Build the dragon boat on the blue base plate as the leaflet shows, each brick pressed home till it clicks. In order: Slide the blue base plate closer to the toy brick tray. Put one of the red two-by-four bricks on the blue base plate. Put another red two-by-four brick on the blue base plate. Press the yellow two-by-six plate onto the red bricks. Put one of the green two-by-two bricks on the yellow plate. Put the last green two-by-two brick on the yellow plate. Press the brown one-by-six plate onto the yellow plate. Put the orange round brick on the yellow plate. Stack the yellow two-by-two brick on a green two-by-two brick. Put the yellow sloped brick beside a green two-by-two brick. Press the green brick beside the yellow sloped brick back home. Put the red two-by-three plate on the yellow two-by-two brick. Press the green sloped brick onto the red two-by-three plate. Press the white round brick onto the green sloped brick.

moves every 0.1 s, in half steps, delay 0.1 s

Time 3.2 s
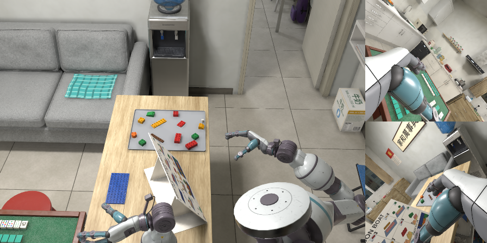C543 R557838572406528482480496598119t521486652i530630654m506630655e702885512 L415805445411517543544500590119t521513652i530370654m506370654e469907415

hold
R500496500 L500496500e510500510
R500490500e494500501 L500488500e531502536
R500480500e489500501 L502478499e548496551
R503470501e489490501 L503470501e552486551
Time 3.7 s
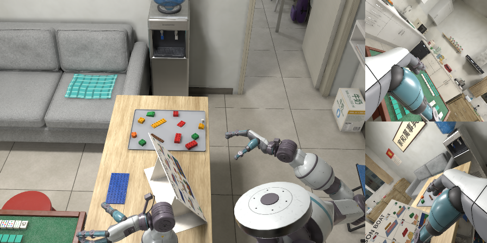C543 R557835571406528482480496598119t521486652i530630654m506630655e701885513 L415803445411517543544500590119t521513652i530370654m506370654e474906422

R502462499e489480501 L502462499e553474549
R500456500e490474503 L501456497e551466550
R500448500e489470508 L500448500501500502500e546456552
R500446500e490468510 L501446502e540454549
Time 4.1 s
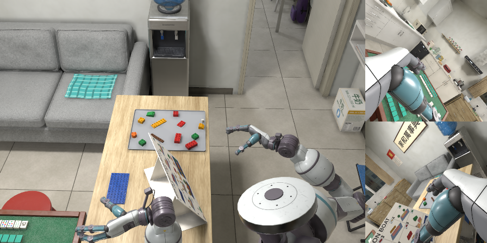C543 R557827571406528482480496598119t521486652i530630654m506630655e699881513 L416794445412517543544500590119t521514652i530370654m506370654e482901431

R500450500501500502500e493468508 L501450502e534454538
R500456500e493468504 L500456500e529458530
R500462500e494472501 L500462500e527462522
R500460500e493470504 L500460500e527460522
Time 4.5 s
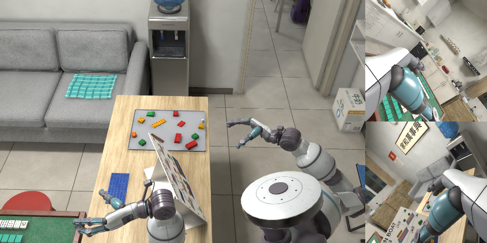C543 R557815572405527482480495598119t521486652i530630654m506630655e697872515 L416782445411516543544500590119t521514652i530370654m506370654e491888441

R500460500e493470504 L500460500e526460520
R500458500e493468504 L502458499e525456521
R500460500e493470504 L502460499e526458518
R500460500e494470501 L500460500e525458516
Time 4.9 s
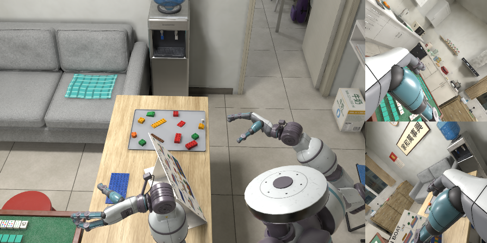C543 R557806572405527482480495598119t521486652i530630654m506630655e695866516 L416773445411516543544500590119t521514652i530370654m506370654e497878446

R500460500e494468501 L500460500e527456517
R500456500e493466504 L500456500501498502500e528452519
R500458500e494468501 L500458500e526454515
R500460500e494468501 L500458500e526452515
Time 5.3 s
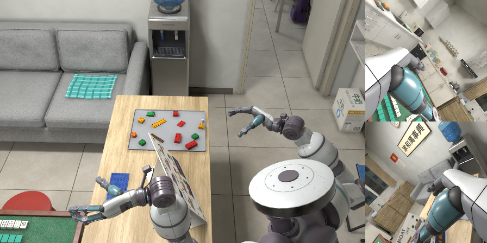C543 R557797571405527482480495598119t521486652i530630654m506630655e694858517 L416764445411516543543500590119t521514652i530370654m506370654e502868449

R502458499e493468499 L502458499e527450517
R502458499e493468499 L502458499e528450514
R500458500e491468500 L502458499e530450513
R500458500e491466500 L500458500e533448514
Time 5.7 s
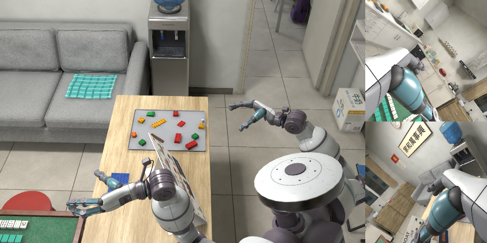C543 R557787571405527482480495598119t521486652i530630654m506630655e692851517 L416755445411516543543500590119t521514652i530370654m506370654e509857453

R500460500e492468498 L500460500e536448512
R500462500e491468496 L500462500e541448512
R500462500e491468496 L500462500e546446514
R500468500e491472491 L498470501e550448509
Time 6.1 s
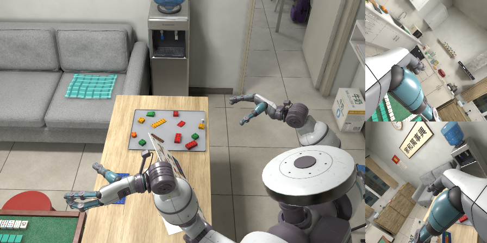C543 R557778571405527482480495598119t521486652i530630654m506630655e690844516 L416746445411516543543500590119t521514652i530370654m506370654e517845456

R500480500e492476486 L499482503e552456504
R498492501499500498500e494486489 L496492502499500498500e545468508
R498502501e494498497 L496502502e527484508
Re496502500 L499504503
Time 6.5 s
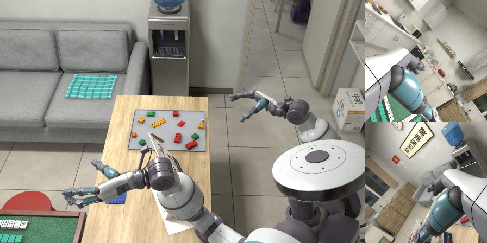C543 R557776571406527481479496598119t521486652i530630654m506630655e688841514 L415744445411517543544500590119t521514652i530370654m506370654e527839457

hold
R500492500502500499500
hold
hold
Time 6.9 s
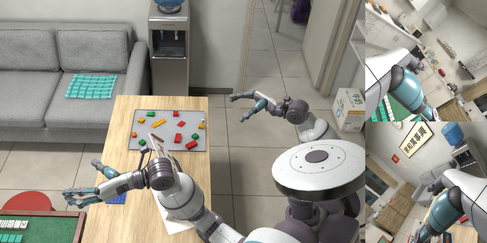C543 R557776572406528482479495598119t521486652i530630654m506630655e688841514 L415744446411517543543500590119t521514652i530370654m506370654e527839457

hold
B500498501
B500496502
B500495504
B499494504
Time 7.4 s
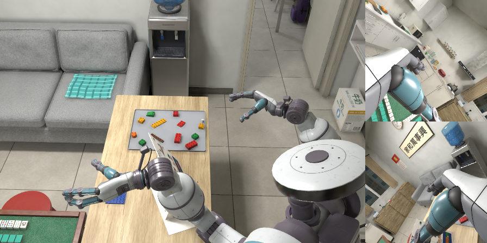C543 R556776572406528481479495598119t521486652i530630654m506630655e689841516 L416744445411517542543500590119t521514652i530370654m506370654e527839458

L500498500 B499493505
B499491506
B500490507
B500488508
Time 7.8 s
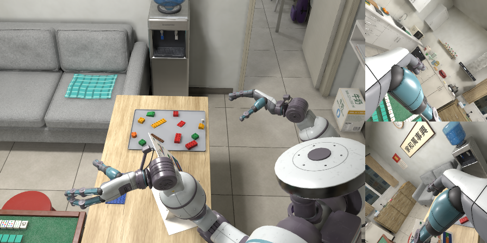C543 R556776574406528480477495597119t521486652i530630654m506630655e689841520 L418744445410517541542500591119t521514652i530370654m506370654e529839459

B499487509
B499486509
B499484510
B499483511
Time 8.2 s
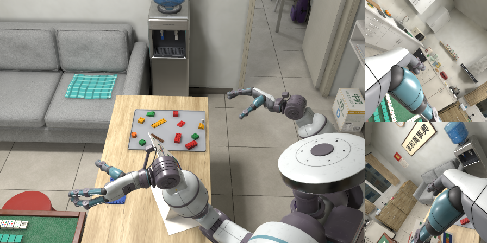C543 R556776577407528477475495597119t521486652i530630654m506630655e690841528 L420744445409517539539500592119t521514652i530370654m506370654e532839462

B498482512
B498481513
B499479514
B499478515
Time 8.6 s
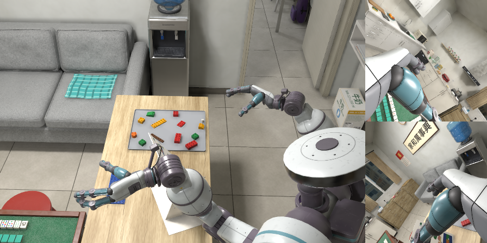C543 R555776581408528474471495596119t521486652i530630654m506630655e691841537 L425744444408517535536500593119t521514652i530370654m506370654e535839465

B499477516
B499476516
B498475517
B498473518
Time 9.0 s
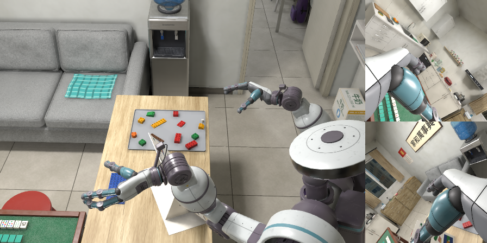C543 R553776586409528470467495594119t521486652i530630654m506630655e691841546 L429744443406517531532500595119t521514652i530370654m506370654e538839469

B498472518
B499471519
R501502502 B499471520
B498470521
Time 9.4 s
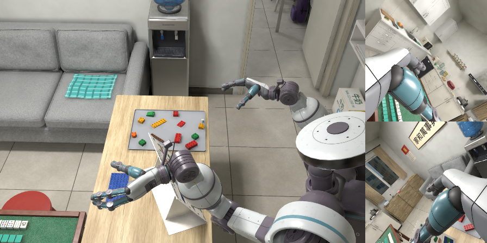C543 R551776593411528464461495592119t521486652i530630654m506630655e691841564 L437744442405516525525500597119t521514652i530370654m506370654e544839476

B498469521
B498467521
B498466522
B498466523
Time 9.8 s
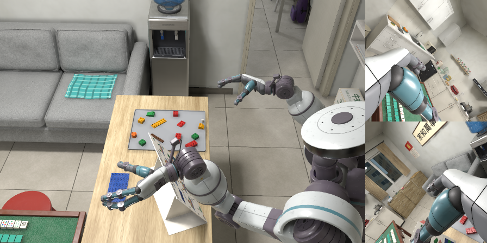C543 R548776600414528458455495589119t521486652i530630654m506630655e690841581 L444744442403516519519500598119t521514652i530370654m506370654e549839483

B498466523
B498465524
B498464524
B498463525
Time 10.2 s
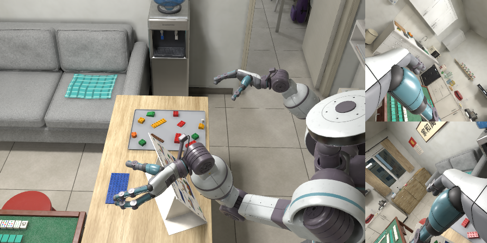C543 R545776608417528452449495586119t521486652i530630654m506630655e688841598 L452744442402517512512500599119t521514652i530370654m506370654e554839491

B498462525
B498462525
B498461526
B498461526
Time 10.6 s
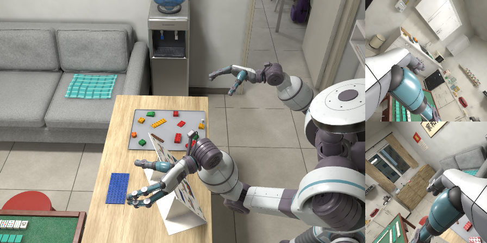C543 R540776616421528446443495582119t521486652i530630654m506630655e683841618 L460744444401516504504500600119t521514652i530370654m506370654e559839500

B498461526
B498460527
B498460527
B498459527
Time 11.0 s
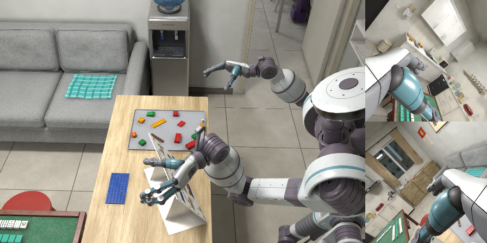C543 R535776623425528439436495577119t521486652i530630654m506630655e677841637 L469744446401516496496500600119t521514652i530370654m506370654e563839509

B498459527
B498459528
B498459527
B498459527
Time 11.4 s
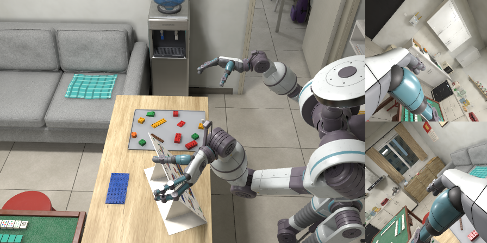C543 R529776631431528433430495571119t521486652i530630654m506630655e670841657 L478744449402516488488500599119t521514652i530370654m506370654e566839520

B498459527
B498459528
B498459528
B498459527
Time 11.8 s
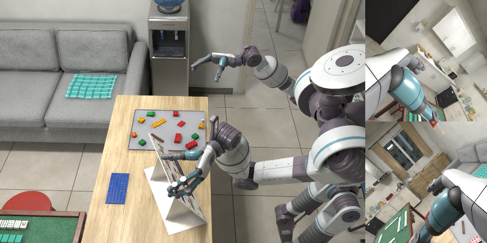C543 R522776638437528428424495565119t521486652i530630654m506630655e660841676 L487744452403516480479500598119t521514652i530370654m506370654e568839530

B498459527
B498460527
B498460527
B498460527
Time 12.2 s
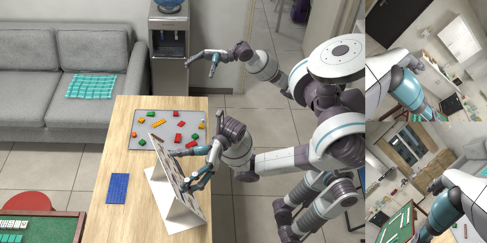C543 R515776645443528423419495558119t521486652i530630654m506630655e649841693 L495744456405516472471500596119t521514652i530370654m506370654e570839541

B498460527
B498461526
B498461526
B498462526
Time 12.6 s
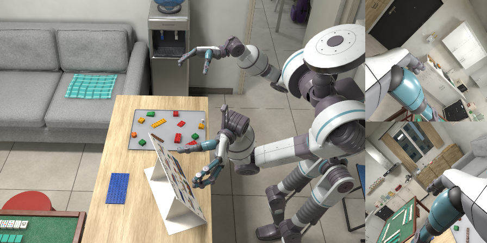C543 R507776650449528418414495552119t521486652i530630654m506630655e637841710 L503744461408516464464500593119t521514652i530370654m506370654e570839551

B498462525
B498463525
B498463525
B498464524
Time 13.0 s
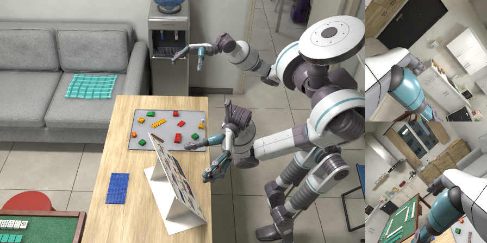C543 R499776655456528415411495545119t521486652i530630654m506630655e624841724 L510744466411516457457500590119t521514652i530370654m506370654e570839561

B498465523
B499466523
B499466523
B498467522
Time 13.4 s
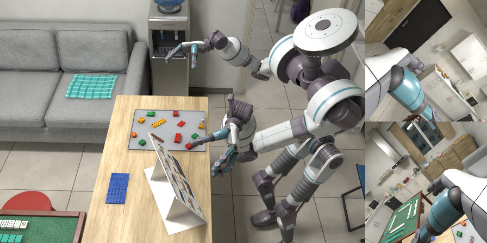C543 R492776659462528412408495538119t521486652i530630654m506630655e612841737 L516744471414516451450500587119t521514652i530370654m506370654e569839570

B498468521
B498469520
B498470520
B498471520
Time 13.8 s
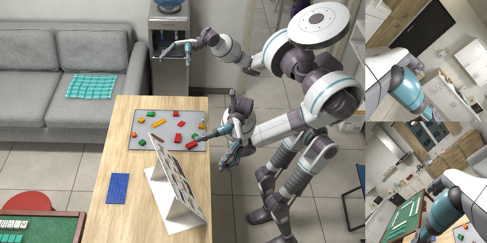C543 R486776662467528410406495533119t521486652i530630654m506630655e603841745 L521744476417516446445500584119t521514652i530370654m506370654e568839577

B499472519
B499473518
B498474517
B498475517
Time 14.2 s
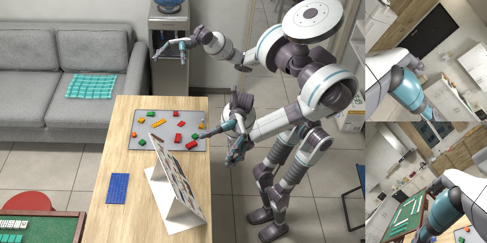C543 R478776664473528408404495527119t521486652i530630654m506630655e589841756 L525744481421517441440500580119t521514652i530370654m506370654e566839586

B499476516
B499477515
B498479514
B498480514
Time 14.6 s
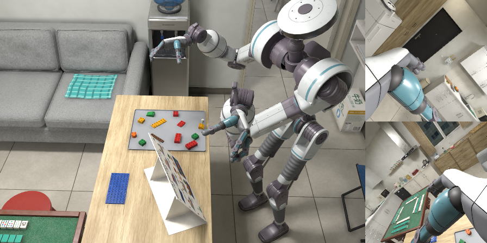C543 R473776666478528407403495522119t521486652i530630654m506630655e579841763 L529744485424516437436500577119t521514652i530370654m506370654e565839591

B499481513
B499482512
B499484511
B499485510
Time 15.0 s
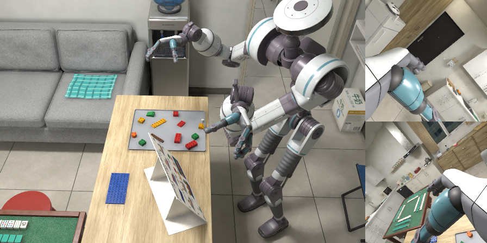C543 R469776667481528406402495518119t521486652i530630654m506630655e571841767 L532744488427516434433500574119t521514652i530370654m506370654e563839596

B499486509
B499488508
B499489507
B500490506
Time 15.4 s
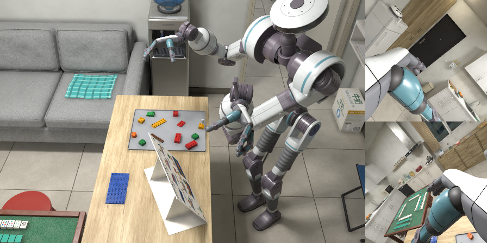C543 R466776668484528405401495516119t521486652i530630654m506630655e566841771 L533744491428516432431500573119t521514652i530370654m506370654e562839599

B500492506
B500493505
B499494504
B499496503
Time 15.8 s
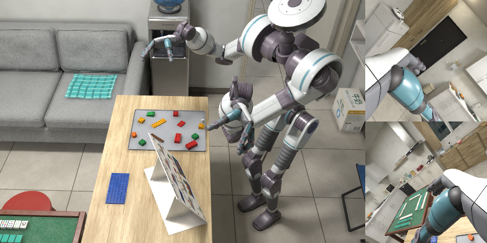C543 R464776668485528405401495514119t521486652i530630654m506630655e562841773 L534744492430517431430500571119t521514652i530370654m506370654e561839601

hold
B500499500
hold
hold
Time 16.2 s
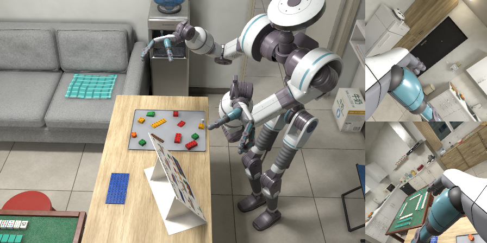C543 R464776668486528405401495514119t521486652i530630654m506630655e562841773 L535744493430517431430500571119t521514652i530370654m506370654e561839601

hold
hold
hold
hold
hold
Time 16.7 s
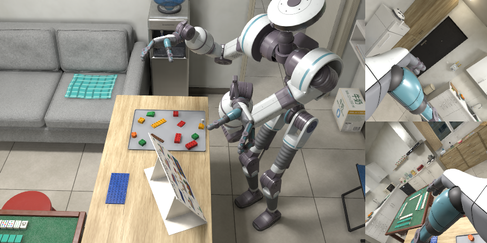C543 R463776668486528405401495514119t521486652i530630654m506630655e562841773 L534744493430517431430500571119t521514652i530370654m506370654e561839601

hold
Ri498500500m500488500
Ri495500500m500458491
Ri493500499m501433464
Ri494500499m503442446
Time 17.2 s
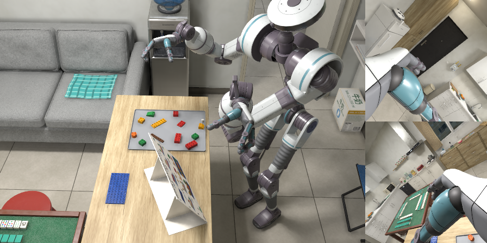C543 R463776668486528405401495514100t521486652i525629653m507584642e562841773 L534744493430517431430500571119t521514652i530370654m506370654e561839601

Rm501470456
Rm501492475
Rm501499489
hold
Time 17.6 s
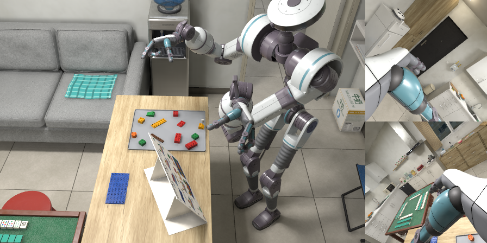C543 R463776668486528405401495514085t521486652i522629653m508555595e562841773 L534744493430517431430500571119t521514652i530370654m506370654e561839601

R499500498t500501500i500493502
R491506487503498501500t500504501i500488502 L511504492e512512476
R478514471505494502500t500507501i500487501 L526512481e529528444
R464522449510490502500t500509501i500488500 L544520467e555546407
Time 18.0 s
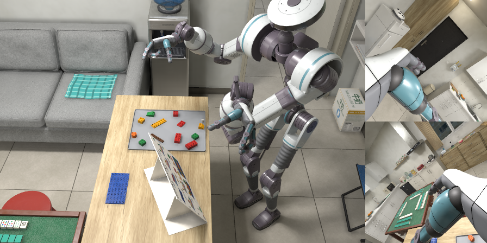C543 R462777667487529405401495512078t522489652i522619655m509555593e561841773 L536744492430516431430500571119t521514652i530370654m506370654e562840599

R453528432513488502500t500510500i500490500 L559528457e581556375
R445530423514486504500t500511500i500494500 L569530452e604556360
R442534417514484504500t500511500i500496500 L576534448e622552360
R440534418516484505500t500503500i500497500 L579530449e637540366
